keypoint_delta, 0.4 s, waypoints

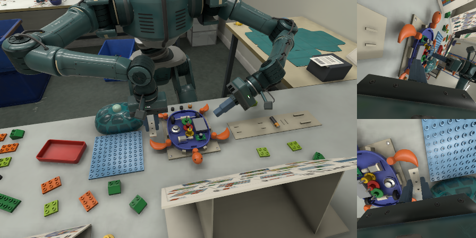R -95 467 435, 1 100 0, -98 1 -18, 21. L 127 448 479, -77 58 -26, -55 -81 -18, 0. Base. Camera 1316, -1 71 71, 100 2 0

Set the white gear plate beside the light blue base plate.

R498534500514501502486501497 L500500500 B500500500
